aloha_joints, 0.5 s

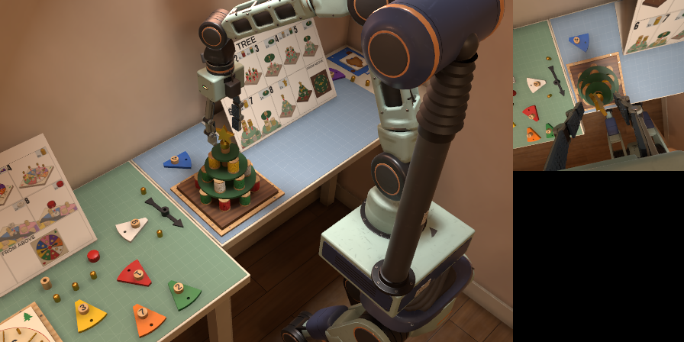R joints 6 18 31 103 -10 63 -155, 455 152 227, -1 0 -100, 5 -100 0, 68. Torso joints 333. Base. Camera -401 780 1125, 54 -46 -70, -65 -76 0
[0.107, 0.312, 0.542, 1.797, -0.176, 1.093, -2.699, 0.49, 0.333, 0.000, 0.000, 0.000]

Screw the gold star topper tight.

[0.215, 0.337, 0.683, 1.798, -0.238, 1.101, -3.001, 0.04, 0.333, 0.000, 0.000, 0.000]
